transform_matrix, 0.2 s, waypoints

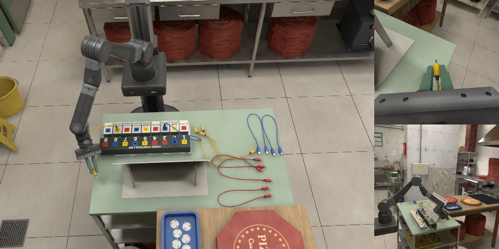R 714 -210 95, 71 23 -66, 46 -87 19, 14. Base. Camera 1491 225 1536, -58 1 -81, 3 100 -1
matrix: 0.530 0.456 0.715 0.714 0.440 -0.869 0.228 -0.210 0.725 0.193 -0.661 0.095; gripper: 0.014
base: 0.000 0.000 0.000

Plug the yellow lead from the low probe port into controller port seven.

matrix: 0.536 0.627 0.564 0.669 0.601 -0.753 0.266 -0.211 0.592 0.197 -0.781 0.122; gripper: 0.000
